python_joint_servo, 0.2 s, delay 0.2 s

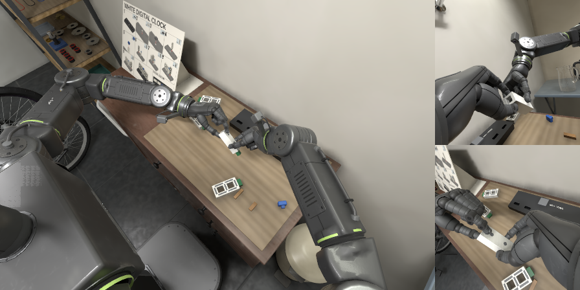R joints 93 45 -96 100 121 -51 50, 477 -37 175, -58 60 -54, 81 35 -48, 11, tips 13 22 104, 13 55 105, 5 38 53, -9 36 47, -18 35 43. L joints 72 53 -84 117 137 -8 -31, 473 1 199, -2 -79 -61, -59 50 -63, 7, tips 13 -25 104, 13 -53 105, 5 -37 58, -8 -34 53, -18 -33 47. Torso joints 658. Base. Camera 244 -268 696, 32 42 -85, 70 -71 -9
right.servo_j([1.628, 0.787, -1.670, 1.750, 2.109, -0.897, 0.867])
right.gripper.move(0.011)
right.move_thumb(0.013, 0.022, 0.104)
right.move_index(0.013, 0.055, 0.105)
right.move_middle(0.005, 0.038, 0.053)
right.move_ring(-0.009, 0.036, 0.047)
right.move_little(-0.018, 0.035, 0.043)
left.servo_j([1.265, 0.929, -1.458, 2.034, 2.383, -0.139, -0.543])
left.gripper.move(0.007)
left.move_thumb(0.013, -0.025, 0.104)
left.move_index(0.013, -0.053, 0.105)
left.move_middle(0.005, -0.037, 0.058)
left.move_ring(-0.008, -0.034, 0.053)
left.move_little(-0.018, -0.033, 0.047)
torso.move(0.658)
base.move(0.000, 0.000, 0.000)

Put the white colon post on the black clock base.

right.servo_j([1.629, 0.790, -1.658, 1.726, 2.125, -0.921, 0.845])
right.gripper.move(0.017)
right.move_thumb(0.013, 0.017, 0.104)
right.move_index(0.013, 0.060, 0.105)
left.gripper.move(0.000)
left.move_thumb(0.014, -0.040, 0.100)
left.move_index(0.015, -0.039, 0.100)
left.move_middle(0.005, -0.037, 0.055)
left.move_ring(-0.008, -0.033, 0.050)
left.move_little(-0.018, -0.034, 0.044)
